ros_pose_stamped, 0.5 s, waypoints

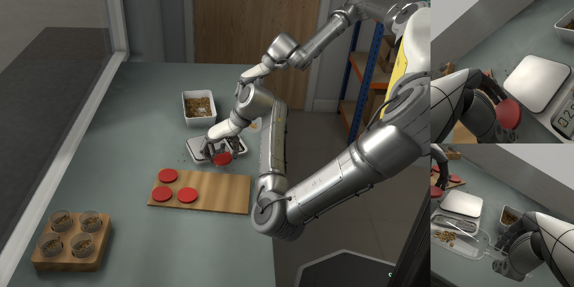R 548 -254 85, -5 15 -99, 94 35 0, 15, tips 16 35 134, 27 66 135, 7 66 135, -11 47 60. L 551 18 53, -8 -4 -100, -92 -37 9, 55, tips 13 -14 134, 26 -85 136, 7 -85 136, -11 -44 67. Base. Camera 210 950 863, 29 -74 -61, -93 -36 0
right_pose: {position: {x: 0.5481, y: -0.2537, z: 0.0849}, orientation: {x: -0.566, y: -0.820, z: -0.045, w: 0.064}}
right_gripper: {position: 0.0147}
right_thumb: {thumb_x: 0.0160, thumb_y: 0.0349, thumb_z: 0.1339}
right_index: {index_x: 0.0268, index_y: 0.0658, index_z: 0.1347}
right_middle: {middle_x: 0.0068, middle_y: 0.0658, middle_z: 0.1347}
right_ring: {ring_x: -0.0112, ring_y: 0.0465, ring_z: 0.0603}
left_pose: {position: {x: 0.5506, y: 0.0182, z: 0.0533}, orientation: {x: 0.828, y: -0.558, z: -0.022, w: 0.040}}
left_gripper: {position: 0.0549}
left_thumb: {thumb_x: 0.0126, thumb_y: -0.0139, thumb_z: 0.1340}
left_index: {index_x: 0.0261, index_y: -0.0850, index_z: 0.1357}
left_middle: {middle_x: 0.0066, middle_y: -0.0850, middle_z: 0.1355}
left_ring: {ring_x: -0.0106, ring_y: -0.0444, ring_z: 0.0672}
base: {forward: 0.0000, left: 0.0000, turn_left: 0.000}

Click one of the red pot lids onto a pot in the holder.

right_pose: {position: {x: 0.4363, y: -0.2370, z: 0.0569}, orientation: {x: -0.616, y: -0.784, z: -0.047, w: 0.065}}
right_gripper: {position: 0.0004}
right_thumb: {thumb_x: 0.0090, thumb_y: 0.0580, thumb_z: 0.1258}
right_index: {index_x: 0.0242, index_y: 0.0545, index_z: 0.1308}
right_middle: {middle_x: 0.0062, middle_y: 0.0559, middle_z: 0.1306}
right_ring: {ring_x: -0.0112, ring_y: 0.0457, ring_z: 0.0608}
left_pose: {position: {x: 0.5487, y: 0.0162, z: 0.0514}, orientation: {x: 0.838, y: -0.543, z: -0.026, w: 0.043}}
left_gripper: {position: 0.0401}
left_thumb: {thumb_x: 0.0124, thumb_y: -0.0175, thumb_z: 0.1339}
left_index: {index_x: 0.0258, index_y: -0.0831, index_z: 0.1356}
left_middle: {middle_x: 0.0066, middle_y: -0.0840, middle_z: 0.1354}
left_ring: {ring_x: -0.0106, ring_y: -0.0444, ring_z: 0.0677}
base: {forward: 0.0000, left: -0.0001, turn_left: 0.000}
